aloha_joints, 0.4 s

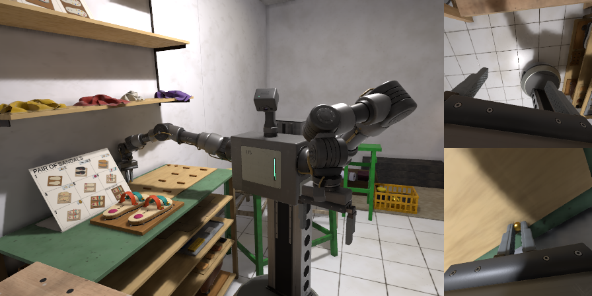R joints -50 118 -31 43 -12 64 -162, 325 -872 20, 0 0 -100, 100 -8 0, 13. L joints -25 137 29 105 -72 39 134, 456 439 191, 0 0 -100, 0 -100 0, 110. Torso joints 612. Base. Camera 1094 710 568, -70 -68 -22, -69 72 -5
[-0.432, 2.394, 0.498, 1.835, -1.253, 0.674, 2.335, 1.00, -0.871, 2.060, -0.542, 0.748, -0.209, 1.121, -2.830, 0.12, 0.612, 0.000, 0.000, 0.000]

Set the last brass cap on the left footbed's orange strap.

[-0.432, 2.394, 0.498, 1.835, -1.253, 0.674, 2.334, 1.00, -0.865, 2.064, -0.547, 0.752, -0.211, 1.121, -2.831, 0.00, 0.612, 0.000, 0.000, 0.000]
